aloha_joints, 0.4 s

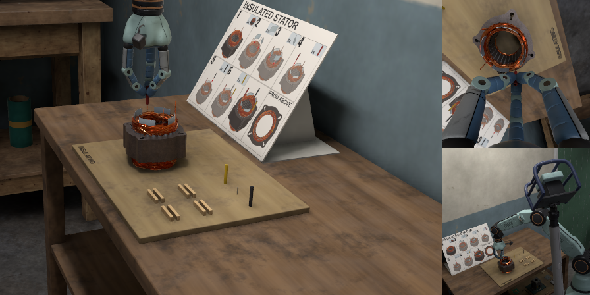R joints -41 36 77 -7 60 -89, 436 379 952, 0 0 -100, -68 73 0, 1, tips 0 -10 146, 7 4 146, -8 4 146. Torso joints 252. Base. Camera 269 -906 1349, 23 90 -37, 97 -22 5
[-0.708, 0.633, 1.341, -0.121, 1.052, -1.557, 0.01, 0.000, -0.010, 0.146, 0.007, 0.004, 0.146, -0.008, 0.004, 0.146, 0.252, 0.000, 0.000, 0.000]

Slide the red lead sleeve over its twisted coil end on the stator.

[-0.705, 0.651, 1.353, -0.123, 1.021, -1.555, 0.00, 0.000, -0.003, 0.142, 0.000, 0.000, 0.142, -0.001, -0.001, 0.142, 0.252, 0.000, 0.000, 0.000]
